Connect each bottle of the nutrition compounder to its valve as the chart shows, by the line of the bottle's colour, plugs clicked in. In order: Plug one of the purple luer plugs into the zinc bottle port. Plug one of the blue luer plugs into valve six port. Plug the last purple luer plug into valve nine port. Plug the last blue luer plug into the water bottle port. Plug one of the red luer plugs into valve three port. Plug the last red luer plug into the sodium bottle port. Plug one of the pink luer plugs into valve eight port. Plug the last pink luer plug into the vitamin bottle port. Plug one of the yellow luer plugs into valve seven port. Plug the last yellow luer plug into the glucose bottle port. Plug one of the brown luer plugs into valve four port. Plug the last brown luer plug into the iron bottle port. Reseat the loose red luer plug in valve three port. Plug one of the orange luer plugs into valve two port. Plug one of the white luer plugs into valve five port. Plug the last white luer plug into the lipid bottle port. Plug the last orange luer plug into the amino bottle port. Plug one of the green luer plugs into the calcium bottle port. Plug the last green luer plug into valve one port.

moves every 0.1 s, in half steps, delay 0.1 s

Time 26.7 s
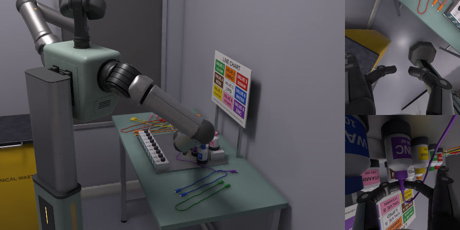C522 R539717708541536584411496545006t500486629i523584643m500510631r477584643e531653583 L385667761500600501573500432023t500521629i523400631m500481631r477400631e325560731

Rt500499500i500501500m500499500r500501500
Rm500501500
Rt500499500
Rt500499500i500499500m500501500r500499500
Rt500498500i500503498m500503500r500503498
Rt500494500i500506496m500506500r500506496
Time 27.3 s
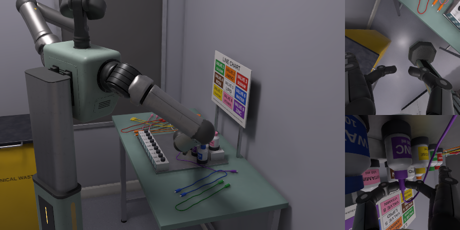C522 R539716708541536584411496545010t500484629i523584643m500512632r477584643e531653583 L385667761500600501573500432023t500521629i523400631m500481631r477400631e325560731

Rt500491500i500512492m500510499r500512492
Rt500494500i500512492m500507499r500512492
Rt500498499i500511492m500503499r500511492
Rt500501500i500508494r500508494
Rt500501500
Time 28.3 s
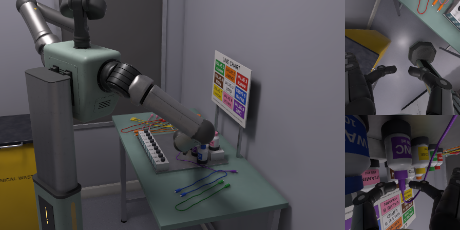C522 R539717708541536584411496545024t500479629i523602630m500520631r477602630e531653583 L385667761500600501573500432023t500521629i523400631m500481631r477400631e325560731

R489470482471504517500
R488460480465506518500e531436493
R491464483466504516500e533434513
R494466491468504516500e530440531
R496468490466506516500e527444548
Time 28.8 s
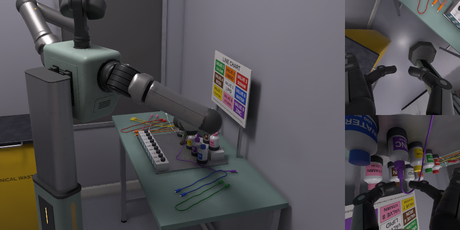C522 R536710704536561570413496549024t500479629i523602629m500520631r477602629e537641582 L385667761500600501573500432023t500521629i523400631m500481631r477400631e325560731

R496464489465506518500e524442567
R496460487465504518500e521436575
R495460483464504516500e514434581
R485464458463508521500e510442559
R474468423462512527500e506456525
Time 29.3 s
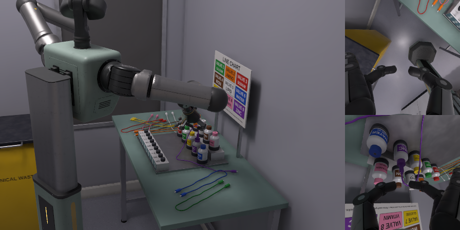C522 R534701700527585546415499553024t500479629i523602629m500520631r477602629e543625597 L385667761500600501573500432023t500521629i523400631m500481631r477400631e325560731

R468488396466514528500e505464493
R470516385472514525500e506470466
R471536383476512525500e502488453
R472544385478510524500e498504443
R472546387479510522500
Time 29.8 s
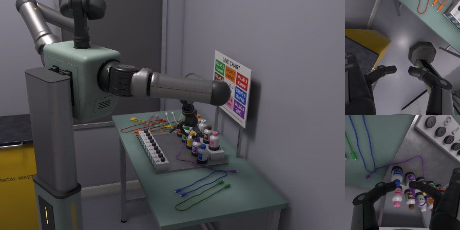C522 R526704672509598520422495563024t500479629i523602629m500520631r477602629e544617593 L385667761500600501573500432023t500521629i523400631m500481631r477400631e325560731

R472548389481510522500
R472550387483510521500
R472550389484510523500
R474548395484510523500
R476552397484510523500
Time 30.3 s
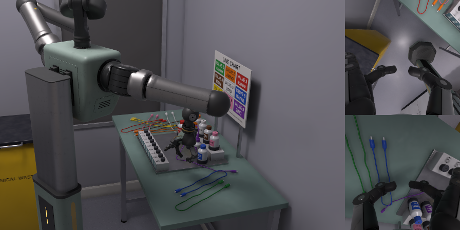C522 R518718641489599503430490571024t500479629i523602629m500520631r477602629e541620574 L385667761500600501573500432023t500521629i523400631m500481631r477400631e325560731

R482550418487510520500
R486548444491508516500
R493534469
R496512489498502502500
hold
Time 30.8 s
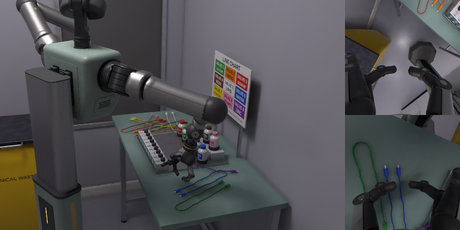C522 R514730625476597496436488576024t500479629i523602629m500520631r477602629e538623565 L385667761500600501573500432023t500521629i523400631m500481631r477400631e325560731

hold
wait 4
R498498498
hold
hold
R504522499
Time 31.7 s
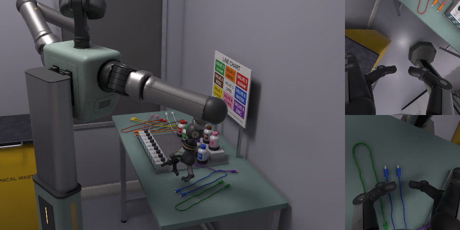C522 R514729625476597496437488576024t500479629i523602629m500520631r477602629e538623564 L385667761500600501573500432023t500521629i523400631m500481631r477400631e325560731

R508544501e505512519
R508554501
R506554499502500498500
R502546498
R499532496
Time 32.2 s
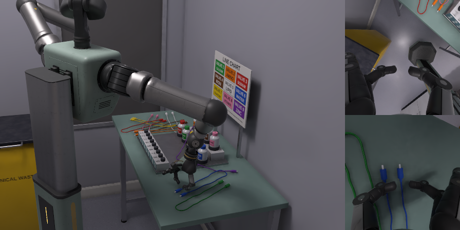C522 R516742625476597496437488576024t500479629i523602629m500520631r477602629e539627568 L386667761500600501573500432023t500521629i523400631m500481631r477400631e325560731

R490518492
R483506487
R478502481
R480502481
R485506486
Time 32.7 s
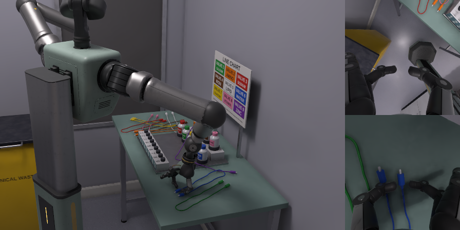C522 R513745623477597496436488576023t500479628i523602629m500520631r477602629e538629568 L385667761500600501573500432023t500521629i523400631m500481631r477400631e325560731

R493508493
hold
hold
R492502491503502504500t500499502
R487500486503504504500
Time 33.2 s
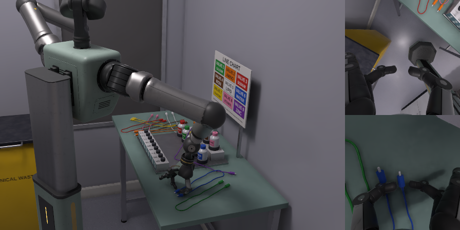C522 R512745622477597496437488576023t500479628i523602629m500520631r477602629e538629567 L385667761500600501573500432023t500521629i523400631m500481631r477400631e325560731

hold
hold
Rt500498501
hold
hold
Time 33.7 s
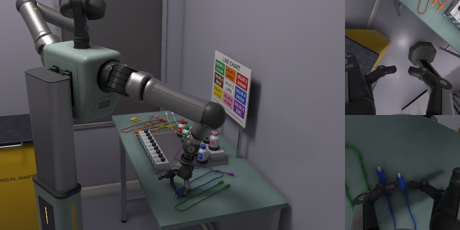C522 R511745621476597496438488577023t500479629i523602629m500520631r477602629e537629566 L385667761500600501573500432023t500521629i523400631m500481631r477400631e325560731

hold
hold
R497504494
Rt500498502
R497506494
R497508494t500498502
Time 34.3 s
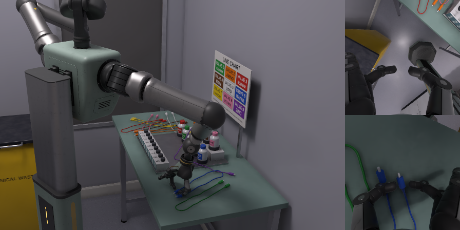C522 R511745621476597496438488577023t500479629i523602629m500520631r477602629e537629566 L385667761500600501573500432023t500521629i523400631m500481631r477400631e325560731

R500500498500500500500
R499498496502500502500
hold
hold
hold
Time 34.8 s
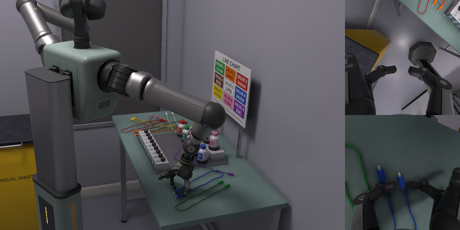C522 R511745621476597497438487577024t500478630i523602629m500520631r477602629e537629566 L385667761500600501573500432023t500521629i523400631m500481631r477400631e325560731

hold
R497502496t500499500
R497502494t500503500m500498500
R495504495t500505499m500495500
R495504495
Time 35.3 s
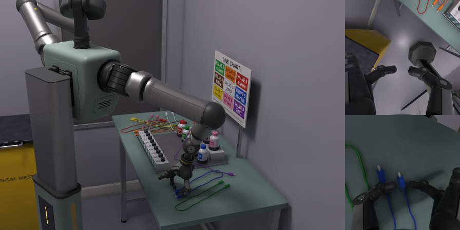C522 R511745621476597497438487577023t500479629i523602629m500520631r477602629e537629565 L385667761500600501573500432023t500521629i523400631m500481631r477400631e325560731

Rt500504500m500495500
Rt500503500m500495500
Rt500503500m500495500
Rt500504500m500495500
Rt500504500m500495500
